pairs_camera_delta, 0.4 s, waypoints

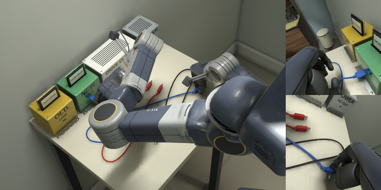R 186 -22 1400, 7 62 78, -37 -71 60, 0, tips 15 36 124, 16 55 126, 6 43 69, -10 40 61, -21 40 55. L -118 14 1313, -24 50 83, 64 -57 52, 8, tips 18 -30 107, 18 -64 108, 7 -43 74, -10 -40 66, -21 -39 59. Base. Camera 1112, -7 -62 -78

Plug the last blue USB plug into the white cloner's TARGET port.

R: position x=-1 y=-18 z=-21 rotation rx=+0.4 ry=+0.1 rz=-0.1 thumb thumb_x=+2 thumb_y=+13 thumb_z=-4 index index_x=+2 index_y=-14 index_z=-5 middle middle_x=+0 middle_y=+0 middle_z=-4 ring ring_x=+0 ring_y=+1 ring_z=-4 little little_x=+0 little_y=+1 little_z=-3 | L: position x=+0 y=+0 z=+0 rotation rx=+0.1 ry=-0.1 rz=-0.1 thumb thumb_x=+0 thumb_y=+0 thumb_z=+0 index index_x=+0 index_y=-1 index_z=+0 middle middle_x=+0 middle_y=+0 middle_z=+0 ring ring_x=+0 ring_y=+0 ring_z=-1 little little_x=+0 little_y=+0 little_z=+0
